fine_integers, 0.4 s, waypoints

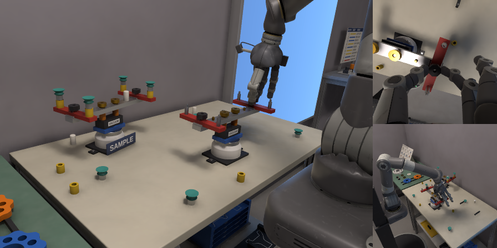R 448 -242 175, 14 3 -99, 28 -96 1, 23, tips 0 -24 176, 30 95 177, 0 22 178, -30 94 176. Base. Camera -74 634 428, 64 -68 -34, -71 -70 6
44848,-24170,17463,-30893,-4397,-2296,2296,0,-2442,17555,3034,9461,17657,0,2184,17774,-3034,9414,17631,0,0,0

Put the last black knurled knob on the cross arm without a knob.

44897,-24261,17351,-30921,-4411,-2119,3392,0,-3227,17559,3034,10058,17310,0,2961,17787,-3034,10055,17333,-3,-1,5
